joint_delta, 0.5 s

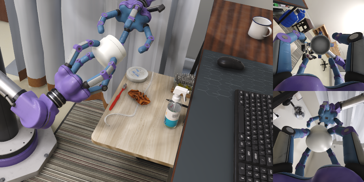R joints 20 -3 45 145 -101 -109, 615 14 279, 25 90 36, -43 -23 87, 86, tips 0 -51 178, 54 0 178, 0 54 178, -51 0 178. L joints 15 13 77 120 -97 141, 621 115 304, 22 -95 -20, 33 -12 94, 128, tips 0 74 179, 73 0 179, 0 -73 179, -74 0 179. Camera 1060 -666 849, -32 69 -65, 86 49 10

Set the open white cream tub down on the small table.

R500500501500500500485t501526490i463503486m505462484r532497487 L495433478473524457499t500500500i500500500m500500500r500500500
